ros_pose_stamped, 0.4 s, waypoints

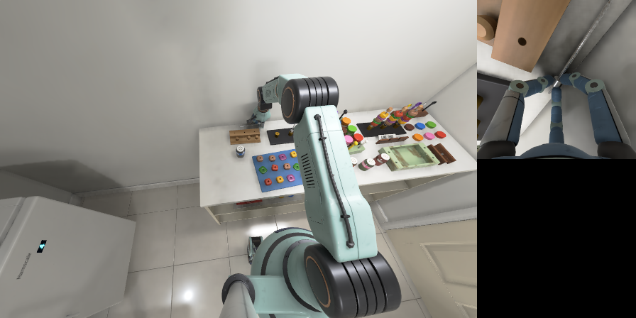R 681 92 20, 23 0 -97, 96 16 23, 14, tips 0 -14 147, 15 7 146, -12 7 146. Base. Camera 35 211 731, 49 0 -87, 1 -100 0
pose: {position: {x: 0.6807, y: 0.0920, z: 0.0201}, orientation: {x: 0.644, y: 0.756, z: 0.076, w: 0.090}}
gripper: {position: 0.0142}
thumb: {thumb_x: 0.0000, thumb_y: -0.0143, thumb_z: 0.1469}
index: {index_x: 0.0151, index_y: 0.0069, index_z: 0.1461}
middle: {middle_x: -0.0124, middle_y: 0.0073, middle_z: 0.1461}
base: {forward: 0.0000, left: 0.0000, turn_left: 0.000}

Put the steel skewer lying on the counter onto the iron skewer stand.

pose: {position: {x: 0.6730, y: 0.0818, z: 0.0196}, orientation: {x: 0.645, y: 0.755, z: 0.076, w: 0.091}}
gripper: {position: 0.0132}
thumb: {thumb_x: 0.0000, thumb_y: -0.0141, thumb_z: 0.1470}
index: {index_x: 0.0110, index_y: 0.0085, index_z: 0.1461}
middle: {middle_x: -0.0151, middle_y: 0.0083, middle_z: 0.1476}
